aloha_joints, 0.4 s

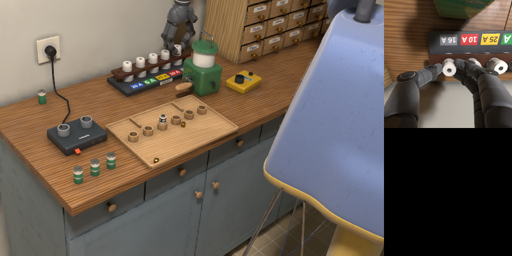R joints 113 43 -115 104 -77 14 78, 767 -286 954, 1 0 -100, 32 95 1, 23, tips 0 -23 176, 15 22 178, -15 23 178. Torso joints 629. Camera -201 1221 1817, 41 -71 -57, -83 -55 9
[1.980, 0.755, -2.005, 1.817, -1.351, 0.236, 1.356, 0.15, 0.000, -0.023, 0.176, 0.015, 0.022, 0.178, -0.015, 0.023, 0.178, 0.629]

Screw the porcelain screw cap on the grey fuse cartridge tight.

[1.945, 0.762, -1.952, 1.810, -1.390, 0.225, 2.129, 0.05, 0.000, -0.006, 0.169, 0.015, 0.010, 0.174, -0.015, 0.010, 0.174, 0.629]
